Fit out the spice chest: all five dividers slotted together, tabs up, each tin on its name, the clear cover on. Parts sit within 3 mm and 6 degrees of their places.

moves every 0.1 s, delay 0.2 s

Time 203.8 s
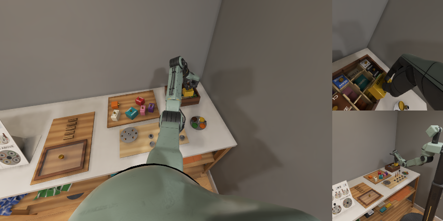C552 R543658423500600500593500537000t519543648i522569649m508552583r487543576e507622325 E481552

hold
hold
R499503500500498500500
R498507500501496500500
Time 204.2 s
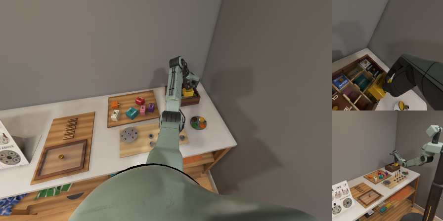C552 R543658423500600500593500538000t519543648i522569649m508552583r487543576e507621325 E481552

R499509500
R500509499
R501511498
R501513497
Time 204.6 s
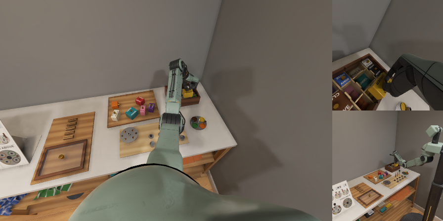C552 R543661423500600501591500541000t519543648i522569649m508552583r487543576e507624323 E481552

R500514498
R500516500
R500518501
R500519500
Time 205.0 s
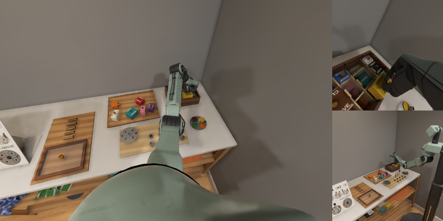C552 R543669423500600501591500541000t519543648i522569649m508552583r487543576e507626322 E481552

R500518500
R500517499
R500512500
R500507500
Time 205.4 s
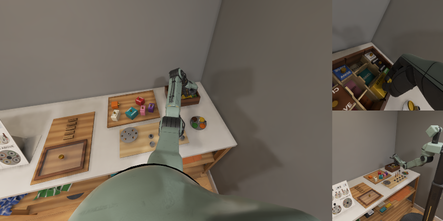C552 R543677422500600500591500541000t519543648i522569649m508552583r487543576e507627321 E481552

R500503500
hold
hold
hold
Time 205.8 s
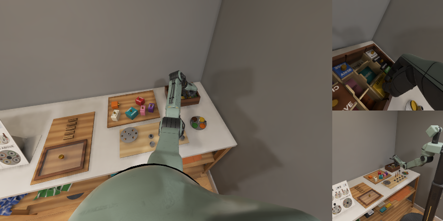C552 R543679423500600501591500541000t519543648i522569649m508552583r487543576e507627320 E481552

hold
R499500500t502512496i502489496r500499501
Rt501504499i501496499
R500498500t500499500i500501500r500500499
R500496500r500501499
R500494500t500499500
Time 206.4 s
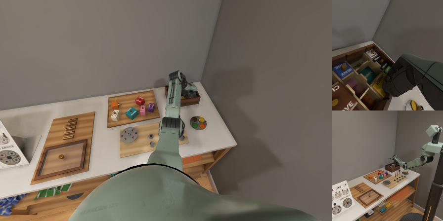C552 R543679423500600501591500541000t519542648i522570650m508552583r487543577e507627320 E481552

R500491500i500501500
R500481500t500497500i499504500m500500501r500501501
R497471499500498500500t500493500i499507500m500500503r500503502
R484468495501494500500i499507500m500501504r500504503
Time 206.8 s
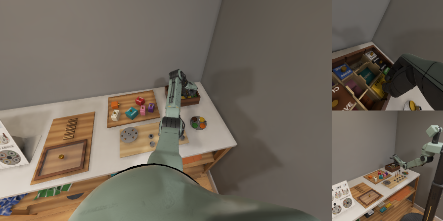C552 R543674423500600501591499541002t519541648i522572650m508552583r487544576e507627321 E481552

R470472491501490501500t500495501m499501504
R456483487502486502500r500502502
R446495484503483502500m500500502
R440502482502480502500m500500502
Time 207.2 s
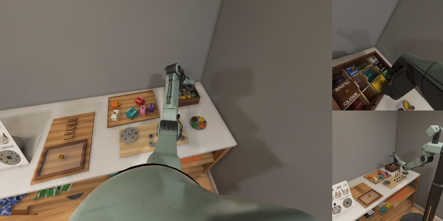C552 R528662418498600504583499556013t519533649i521579650m508553588r487548579e503633316 E481552

R440502483502478503500
R440502483503477504500
R441503483503476505500
R441503483502474506500
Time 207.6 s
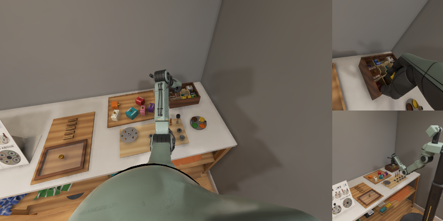C552 R502662411493599508560498580013t519533649i521579650m508552589r487548580e495644305 E481552

R440502483501473506500
R440502484501474506500
R440502484501474506500
R440502484501474507500
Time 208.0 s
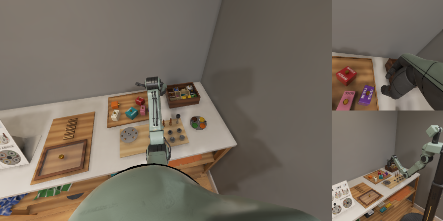C552 R478663405484599506529499596013t519533649i521579650m508552589r487548580e491650297 E481552

R440503484500474507500
R440503484499475506500
R440502485499476506500
R440502485499478506500
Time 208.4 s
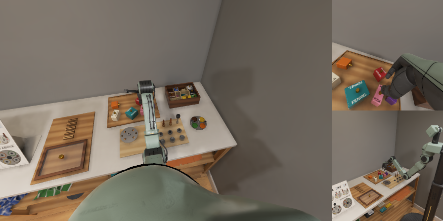C552 R448663396475597497486500599013t519533649i521579650m508552589r487548580e487651295 E481552

R440502484499480505500
R443506485498483504500
R448511487498486504500
R465519491499490503500
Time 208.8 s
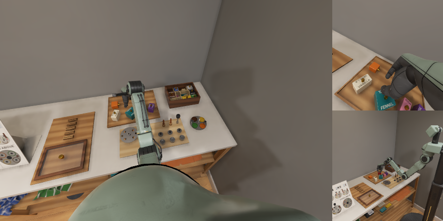C552 R423665390471595487459500591013t519533649i521579650m508552589r487548580e480649297 E481552

R484524496500495502500
R496518498500498502500
R500507499
hold
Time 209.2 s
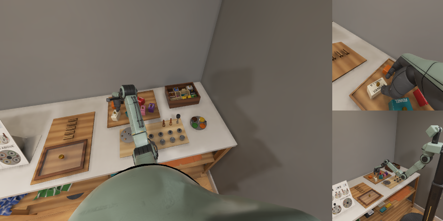C552 R416673388470594484452499588013t519533649i521579650m508552589r487548580e478649296 E481552

hold
R493507497499500500500t500502500i499500500
R488512494t500505500i500497501
R489513494t500506500
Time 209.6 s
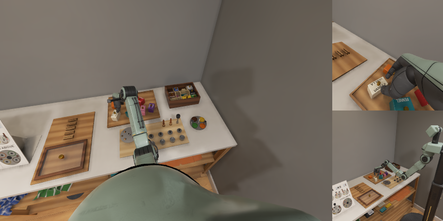C552 R414675387470594483452500588012t519534649i520579650m508552589r487548580e478649295 E481552

R492510496t500505500i500495500
R496507498t500505500i501493500
R499504500t500505500i501493500
R501502500t500505500i501494500
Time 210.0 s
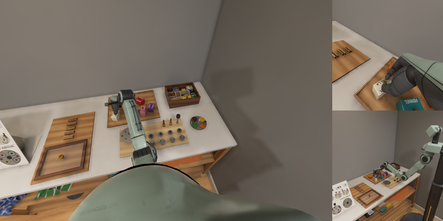C552 R411678385470594484452500588004t519540649i521574651m508552589r487548580e477650293 E481552

Rt500500499i500495500
Rt500507497i501492497m500500499r500500499
Rt501513495i502485494m500500496r500500497
Rt502519494i503482493r500500496
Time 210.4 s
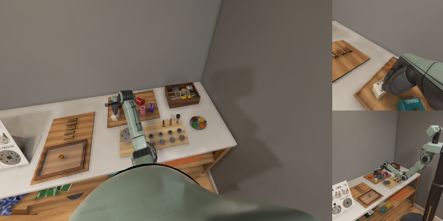C552 R412679385470594484452500588000t519542648i521569651m508553589r487548579e477650293 E481552

Rm500500496
Rm500500496r500500496
Ri503482493m500500496
Rm500500496r500500497
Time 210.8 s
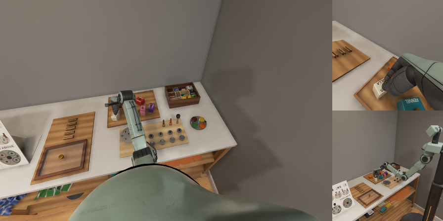C552 R412679385470594484452500588000t519543648i521569650m508553583r487548574e477650293 E481552

Rm500500496r500501497
Rr500498501
hold
hold
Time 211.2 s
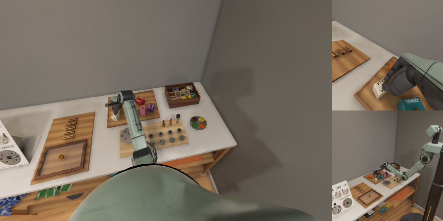C552 R412679385470594484452500588000t519543648i522569650m508553579r487547573e477650293 E481552

Rr500498502
hold
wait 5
R500486500
R500470500
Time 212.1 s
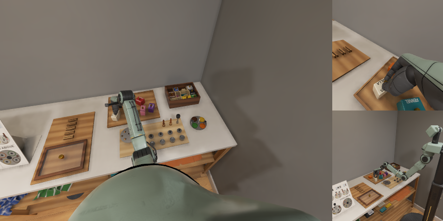C552 R412679385470594484452500588000t519543648i522569650m508553579r487545575e477650293 E481552

R500454500
R502446501
R512449507500503499500
R525458514499507499500
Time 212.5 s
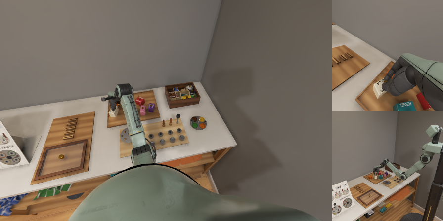C552 R412661385470594484452500588000t519543648i522569650m508553579r487545575e475647298 E481552

R540476521499510500500
R551492526500513500500
R554500527500515500500
R554501528500515500500
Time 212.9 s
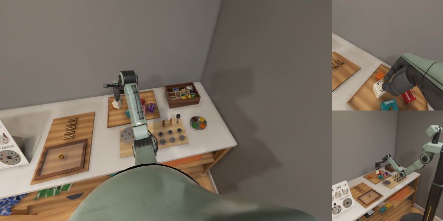C552 R428650394468594488466500594000t519543648i522569650m508553579r487545575e480643304 E481552

R553501527500516500500
R553501527500518500500
R553501527500519499500
R554501527500519499500
